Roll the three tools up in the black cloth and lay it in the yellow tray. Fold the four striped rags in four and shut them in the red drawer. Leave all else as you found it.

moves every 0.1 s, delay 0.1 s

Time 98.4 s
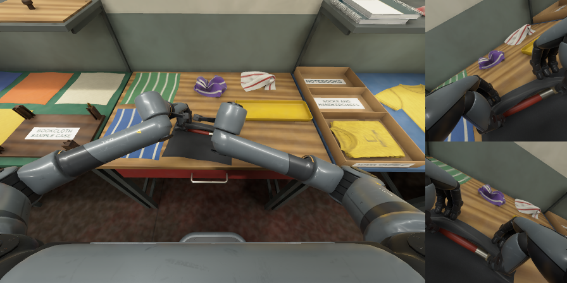C554 R506622353485599504525500597027t517527623i526569624m506570624r485570621e586596286 L472623359516599498486500401027t517474623i526430625m506429625r486432621e391582278 E500555

Rt500500501i500499500m500499500r500496500 Lt501483496i499510498m500506499
Rt500504499i500497499m500498499r500496500 Lm500505499r500502500
Lt500495499r500503500
Rt500505499m500498500 Lt500500501i500502500m500502500r500504500
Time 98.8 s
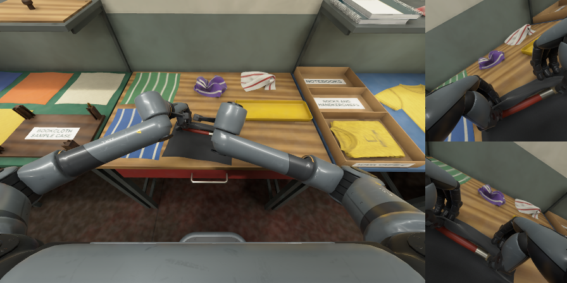C554 R506622353485599504525500597024t517527623i525567624m506569624r486565621e586596286 L472622359516599498486500401006t518460620i525439623m506435623r486435621e391582278 E500555

Rt500503499i500498500m500498500 Lt499507502i500498501m500500501
Rt501504499i500498500r500499500 Lt500506502i500499501m500500501r500503500
Ri500498500m500498500 Lm500501501
Rt500503500i500498500r500499500 Lt500500501i500501500m500502500r500502500
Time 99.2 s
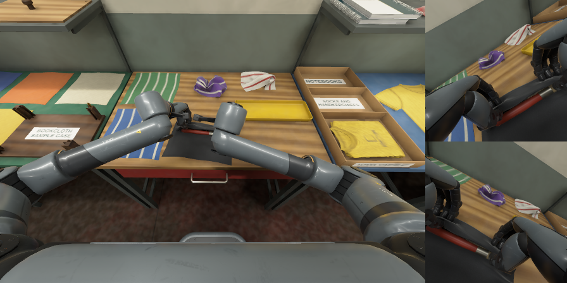C554 R506622353485599504525500597016t517533622i525564624m506566624r486563621e586596286 L472623359516599498486500401010t517463621i525438624m506436624r486439621e391582278 E500555

Rt500504500i500497500m500498500r500499500 Lt500497500i500502500
Rt500503500r500498500 Lt500496499i500503499m500502499r500501500
Rt500500501i500499500r500498500 Lt500495498i500504499m500503499r500502500
Ri500499500m500498500r500497500 Lt501494498i500504499
